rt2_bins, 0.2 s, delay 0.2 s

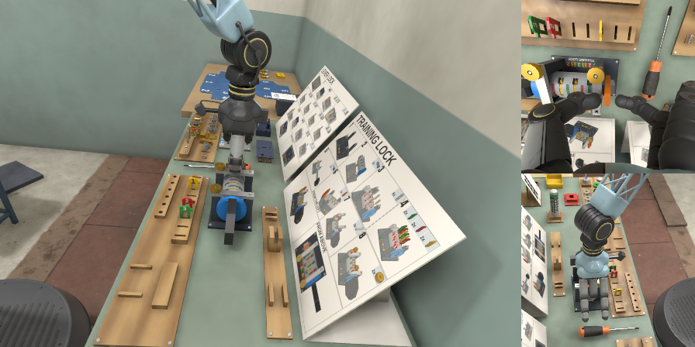R 754 79 96, 0 0 -100, 18 98 0, 21, tips 0 -23 158, 30 122 160, 0 21 160, -30 121 160. Camera 637 -550 487, 24 80 -54, 97 -21 12

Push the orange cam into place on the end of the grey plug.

0 121 113 153 128 128 128 184 128 122 129 128 128 128 128 134 128 128 128 128
